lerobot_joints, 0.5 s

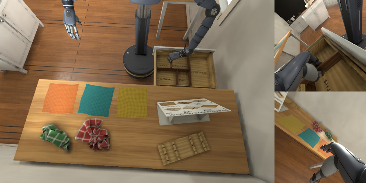R joints -3 142 -34 123 -24 4 154, 416 -448 497, 0 0 -100, 100 0 0, 96, tips 15 -12 123, 21 106 124, 4 106 125, -13 107 122, -28 104 102. L joints 49 56 -109 75 142 -36 -122, 340 309 73, -1 -1 -100, 10 100 -1, 1, tips 15 -36 124, 20 -53 126, 4 -52 125, -13 -51 121, -28 -49 110. Torso joints 880. Base. Camera 1062 -25 1202, -30 0 -95, -4 100 1
{"right_j1.pos": -2.6, "right_j2.pos": 142.0, "right_j3.pos": -34.4, "right_j4.pos": 123.3, "right_j5.pos": -23.5, "right_j6.pos": 4.4, "right_j7.pos": 154.1, "right_grip.pos": 100, "right_thumb_x.pos": 14.9, "right_thumb_y.pos": -12.1, "right_thumb_z.pos": 123.1, "right_index_x.pos": 21.1, "right_index_y.pos": 105.7, "right_index_z.pos": 124.2, "right_middle_x.pos": 3.9, "right_middle_y.pos": 106.3, "right_middle_z.pos": 125.3, "right_ring_x.pos": -12.5, "right_ring_y.pos": 106.7, "right_ring_z.pos": 121.6, "right_little_x.pos": -28.2, "right_little_y.pos": 104.4, "right_little_z.pos": 102.2, "left_j1.pos": 48.8, "left_j2.pos": 56.0, "left_j3.pos": -109.4, "left_j4.pos": 75.3, "left_j5.pos": 142.0, "left_j6.pos": -35.7, "left_j7.pos": -121.7, "left_grip.pos": 1, "left_thumb_x.pos": 14.6, "left_thumb_y.pos": -36.4, "left_thumb_z.pos": 123.7, "left_index_x.pos": 19.9, "left_index_y.pos": -52.8, "left_index_z.pos": 125.6, "left_middle_x.pos": 3.7, "left_middle_y.pos": -52.5, "left_middle_z.pos": 124.8, "left_ring_x.pos": -13.0, "left_ring_y.pos": -51.0, "left_ring_z.pos": 121.2, "left_little_x.pos": -28.0, "left_little_y.pos": -49.3, "left_little_z.pos": 109.6, "t1.pos": 879.7, "forward.pos": 0.0, "left.pos": 0.0, "turn_left.pos": 0.0}

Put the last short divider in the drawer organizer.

{"right_j1.pos": -2.6, "right_j2.pos": 142.0, "right_j3.pos": -34.4, "right_j4.pos": 123.3, "right_j5.pos": -23.5, "right_j6.pos": 4.4, "right_j7.pos": 154.1, "right_grip.pos": 100, "right_thumb_x.pos": 14.9, "right_thumb_y.pos": -12.0, "right_thumb_z.pos": 123.1, "right_index_x.pos": 21.1, "right_index_y.pos": 105.6, "right_index_z.pos": 124.3, "right_middle_x.pos": 3.9, "right_middle_y.pos": 106.3, "right_middle_z.pos": 125.3, "right_ring_x.pos": -12.6, "right_ring_y.pos": 106.7, "right_ring_z.pos": 121.6, "right_little_x.pos": -28.2, "right_little_y.pos": 104.3, "right_little_z.pos": 102.2, "left_j1.pos": 43.4, "left_j2.pos": 53.2, "left_j3.pos": -104.1, "left_j4.pos": 69.8, "left_j5.pos": 141.1, "left_j6.pos": -37.3, "left_j7.pos": -123.5, "left_grip.pos": 0, "left_thumb_x.pos": 14.5, "left_thumb_y.pos": -50.4, "left_thumb_z.pos": 118.7, "left_index_x.pos": 19.6, "left_index_y.pos": -41.9, "left_index_z.pos": 121.3, "left_middle_x.pos": 4.1, "left_middle_y.pos": -50.1, "left_middle_z.pos": 123.5, "left_ring_x.pos": -12.4, "left_ring_y.pos": -49.3, "left_ring_z.pos": 120.0, "left_little_x.pos": -28.1, "left_little_y.pos": -48.7, "left_little_z.pos": 109.5, "t1.pos": 879.8, "forward.pos": -0.2, "left.pos": 0.0, "turn_left.pos": 0.0}
